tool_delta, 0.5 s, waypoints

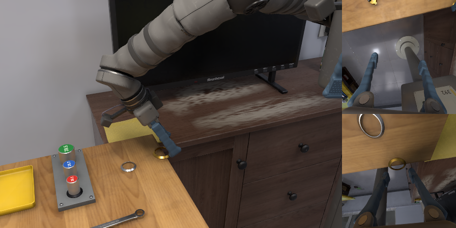R -6 530 753, 45 87 17, -35 0 94, 60. L 266 254 435, 0 100 0, 0 0 100, 124. Camera 561, 0 51 86, 100 0 0

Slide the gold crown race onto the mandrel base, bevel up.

R511500518500500500500
